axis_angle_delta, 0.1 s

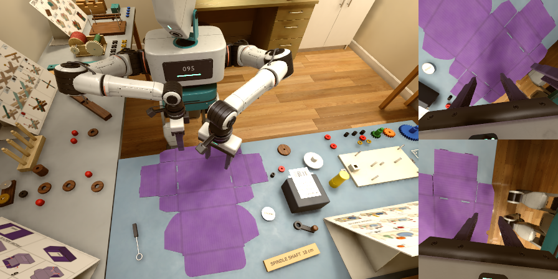R 366 -68 70, 3 -1 -100, -100 1 -3, 60. L 511 63 125, -6 1 -100, -64 -77 3, 70. Base. Camera 879 -29 771, -58 10 -81, 15 99 1

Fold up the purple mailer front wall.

right position: 0.3 1.4 -1.6; rotation: 0.18 -0.98 0.00 1.0
left position: 0.4 -1.2 -0.9; rotation: 0.07 0.05 1.00 22.6
base: 0.0 0.0 0.0
